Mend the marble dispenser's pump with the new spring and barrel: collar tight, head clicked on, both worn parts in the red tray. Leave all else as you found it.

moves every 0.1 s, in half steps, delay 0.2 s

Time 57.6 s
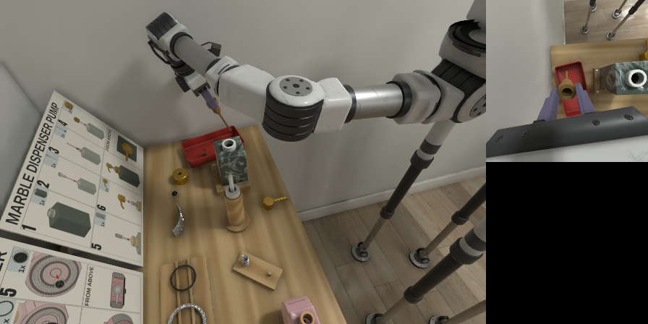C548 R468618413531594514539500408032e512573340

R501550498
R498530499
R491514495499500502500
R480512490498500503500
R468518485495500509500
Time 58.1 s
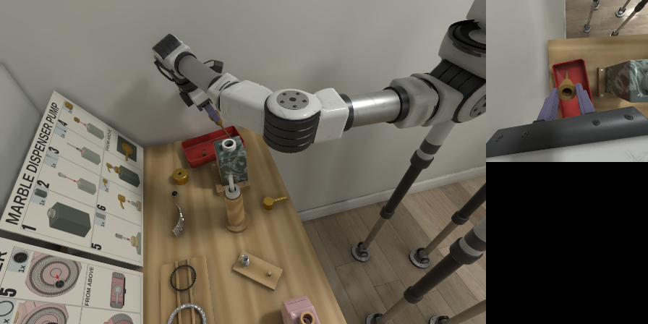C548 R468629413531594514541500409032e512579339

R461524482493500515506
R459532481491500518500
R458538480490500520500
R458542480490502520500
R461546482490502523500
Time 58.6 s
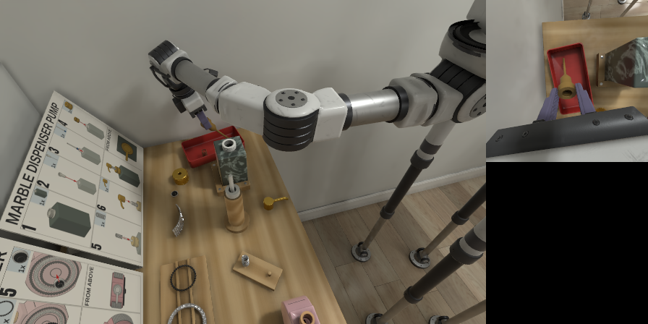C548 R460634410523597511542500409033e512579340

R467550484490500523500
R471552485491500521500
R476552489493500515500
R482550491494500511500
R488542496
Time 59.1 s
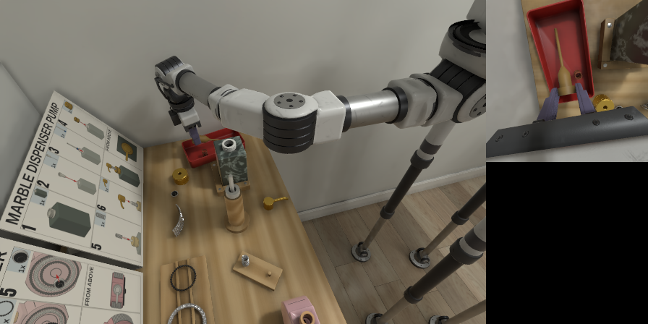C548 R450646405505600503541500409032e512581340

R492534497
R496522499
R498514499
R500506500
hold
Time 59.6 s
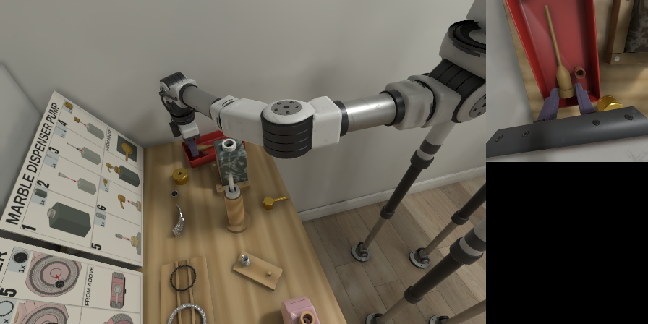C548 R447656404501600500541500409032e512585341

hold
hold
R500502500500500500511
hold
hold
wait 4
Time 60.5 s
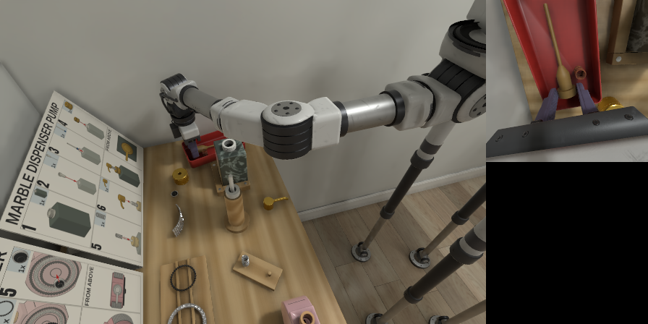C548 R447657404500600500541500409043e512585341

hold
R500464500
R500426497500498500507
R503398490500492500500
R512396479500488500500
R526408454500486500500
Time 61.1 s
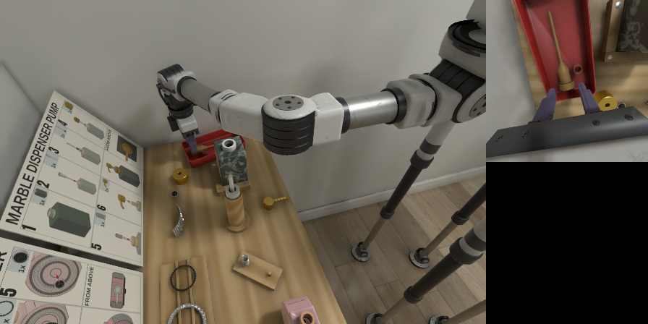C548 R447650404500600500541500409043e512582341

R539424431500484500500e533460422
R547440417500484500500e543470409
R552452411501484498500
R551456408501486498500
R553458407500486497500
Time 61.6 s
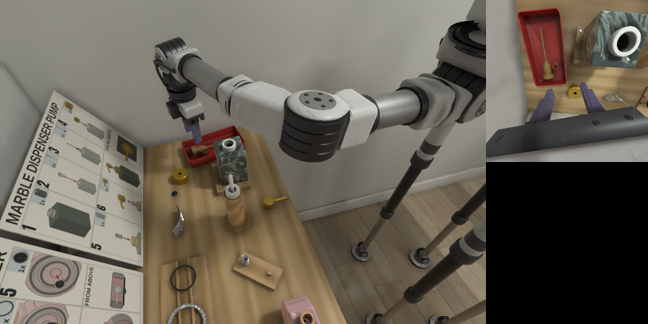C548 R456627389499600500554501416050e518570326

R553456407500486497500
R553456407500484497500
R553456407500484500500
R553458407500484500500
R554458405500486500500
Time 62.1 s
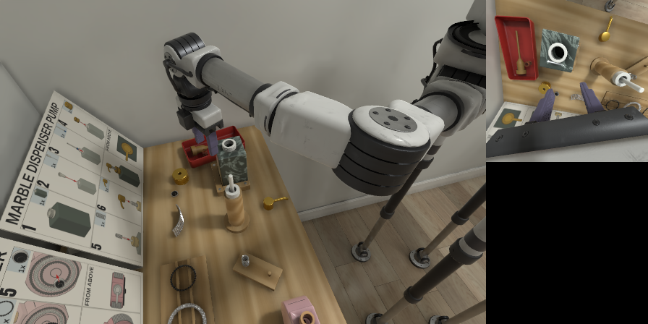C548 R469616365500600500564500423050e534563305

R553462409500486497500e575488447
R545482423500488497500
R533506442501490498500
R517516468500494500500
R507512488
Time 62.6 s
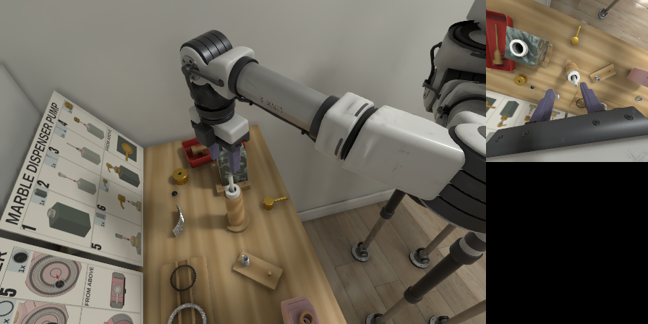C548 R481608343500600500573500432050e553559290

R501506498
hold
hold
hold
hold
R499524502
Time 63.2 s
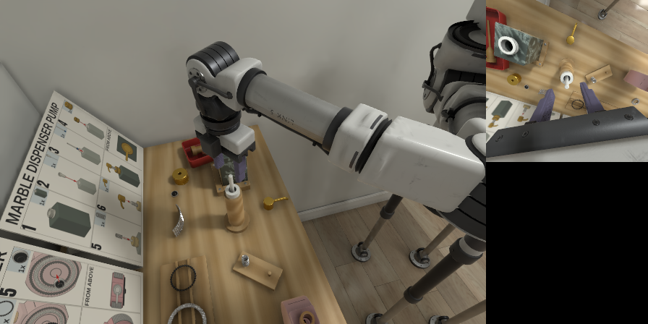C548 R483610340500600500574500433050e556560287

R500546500
R500558500
R498554499
R500546500
R500538500
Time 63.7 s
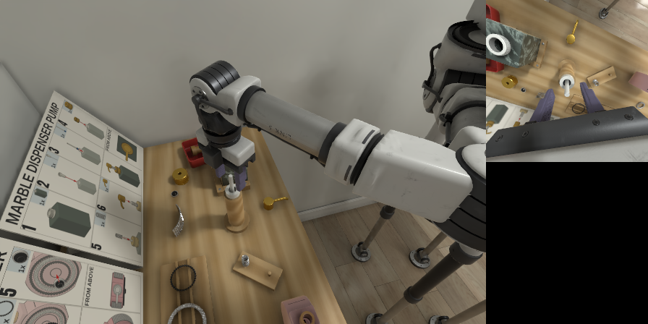C548 R483619340500600500574500433050e556563286

R500530500
R500524500
R500514500
hold
hold
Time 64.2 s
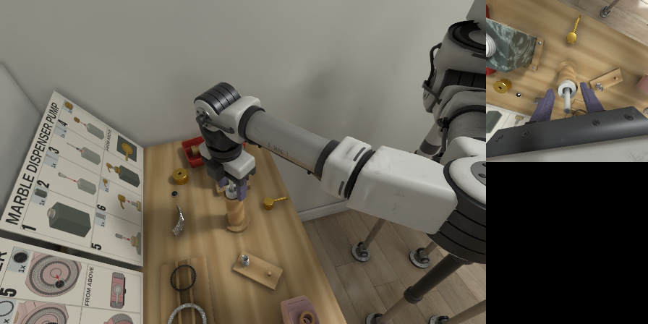C548 R483627340500600500574500433050e556568286

R500500500500500500460
R500500500500500500460
R500500500500500500460
hold
hold
R500500500500500500460
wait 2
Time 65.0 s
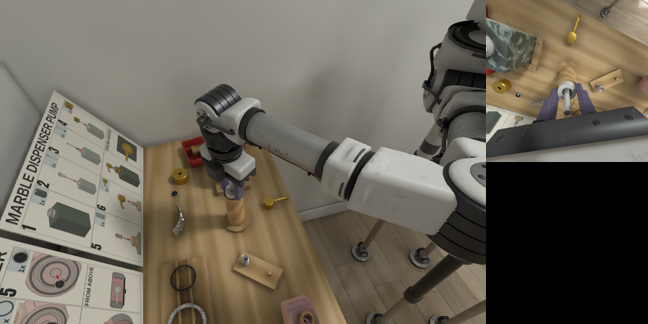C548 R483628340500600500574500433032e556568286

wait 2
R500464500
R500430500
R500402500
R500396500
R498390499e499454514
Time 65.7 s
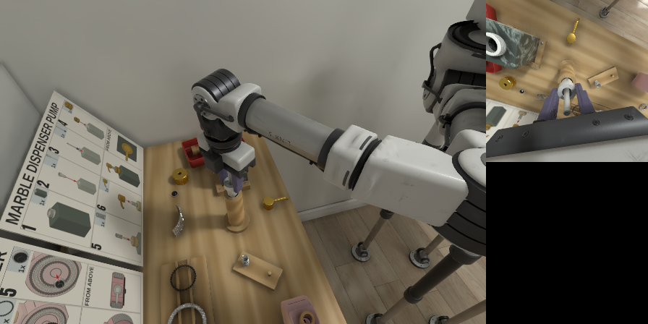C548 R483619340500600500574500433032e556565286

R499394504
R496410528501496498500
R494430556498490499500
R492460585498486499500
R492482601500484500500
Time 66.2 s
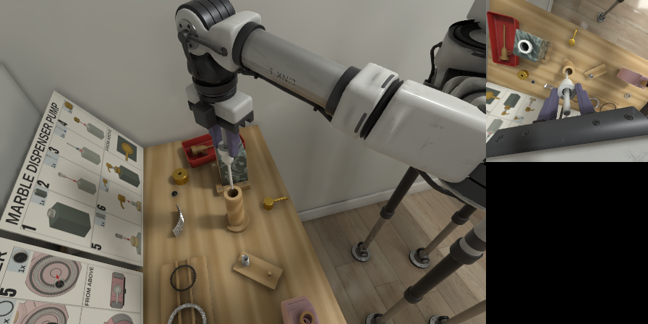C548 R482593344500600501576500435032e556553290

R490496607500484500500
R490496607500484500500
R490496597500486500500
R493498581502488501500e455506541
R495500549502492501500e464524523
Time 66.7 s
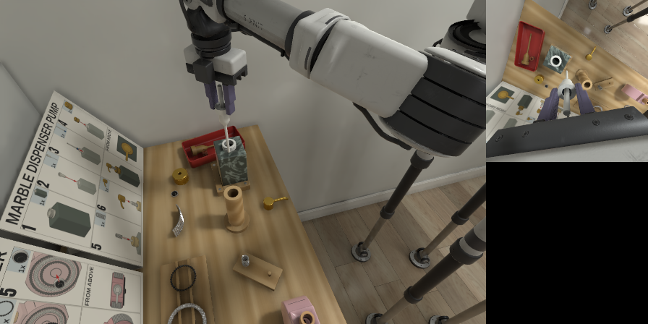C548 R480589369501600500584499446032e544545303

R498504522e478526508
Re492514501
hold
R500500500
hold
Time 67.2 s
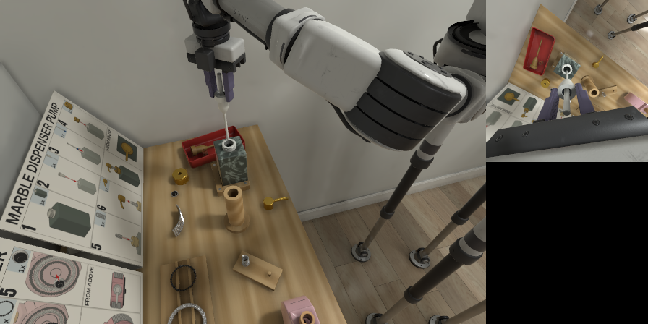C548 R480589378500600500586500450032e536548309

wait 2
R500522500
R501546498
R501570498
R500580500
R500588500
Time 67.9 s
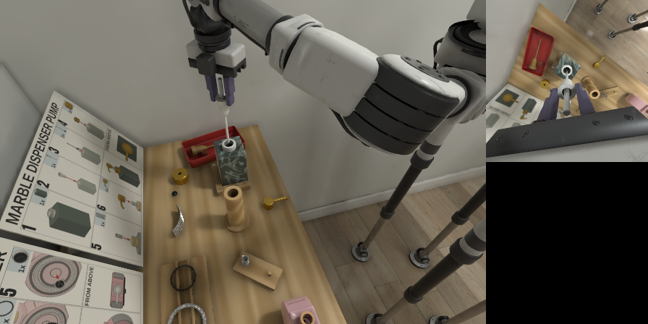C548 R480594378500600500586500450032e536550308

R500586500
R500570500
R500552500
R502544501
R502542501
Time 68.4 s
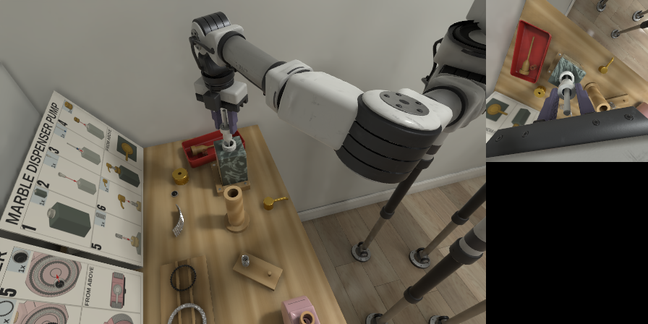C548 R480614378500600500586500450032e534559305

R500536500
R500524500
R500512500
R500504500
hold
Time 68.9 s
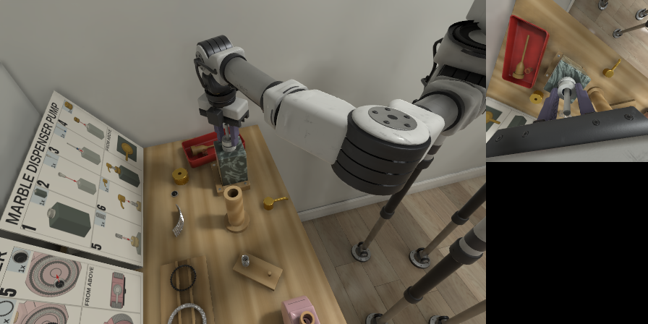C548 R480624378500600500586500450032e534563304

hold
R500500500500500500516
hold
hold
hold
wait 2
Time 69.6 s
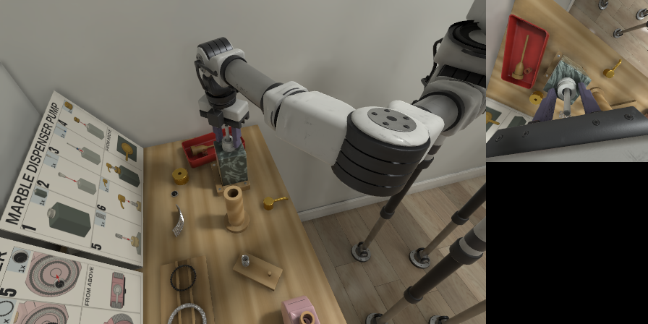C548 R480624378500600500586500450048e534563304

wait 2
R500466500
R497430500500500500514e503474505
R487404500500496500500
R473408499500492500500
R442444500498492499500
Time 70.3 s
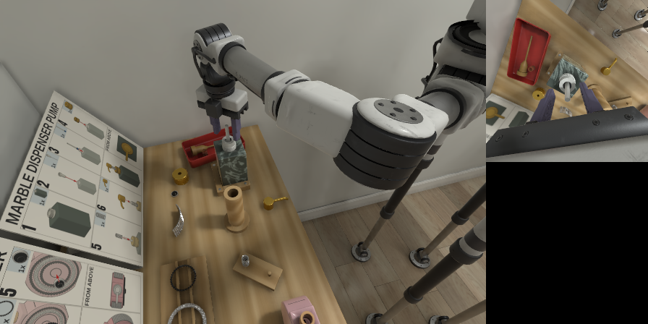C548 R479615378500600501586500450048e534560305

R413490501498492499500
R398526501500490500500
R396542500500490500500
R399548500499492502500
R403556500499492502500
